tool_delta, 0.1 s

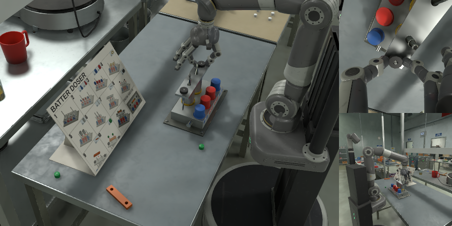R 162 1036 1392, 0 100 0, -100 0 -6, 25, tips 0 -25 175, 30 101 173, 0 24 177, -30 103 173. Base. Camera 2017, 2 69 72, 100 -3 0

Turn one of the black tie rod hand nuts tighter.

R500500500500500529485t500519493i500496502m500473489r500496502
